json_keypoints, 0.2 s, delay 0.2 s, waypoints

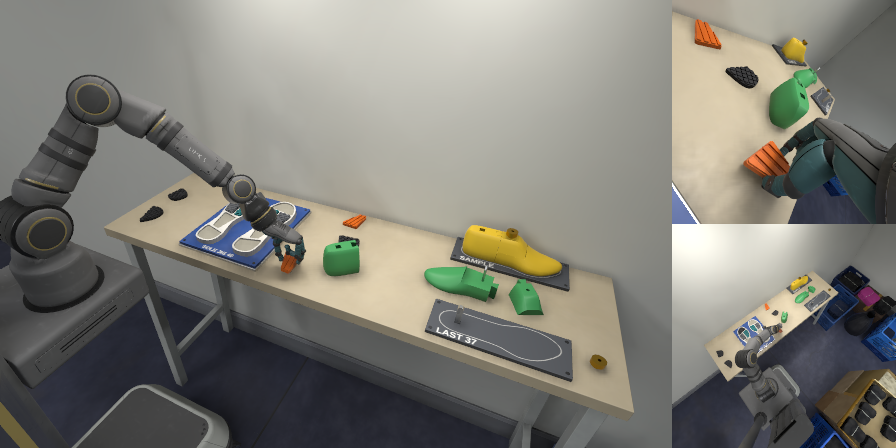R 382 -361 36, 0 0 -100, 18 -98 0, 20, tips 13 15 104, 13 59 105, 6 36 57. Base. Camera -256 -778 662, 75 35 -57, 42 -91 1
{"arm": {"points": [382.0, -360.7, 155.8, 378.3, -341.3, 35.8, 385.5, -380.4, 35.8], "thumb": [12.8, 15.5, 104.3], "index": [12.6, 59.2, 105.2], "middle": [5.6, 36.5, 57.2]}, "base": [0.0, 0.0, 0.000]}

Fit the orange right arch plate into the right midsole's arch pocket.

{"arm": {"points": [409.8, -263.8, 195.6, 407.3, -251.6, 75.6, 412.0, -276.0, 75.6], "thumb": [13.7, 28.0, 101.8], "index": [14.1, 47.5, 102.4], "middle": [5.6, 36.5, 53.6]}}
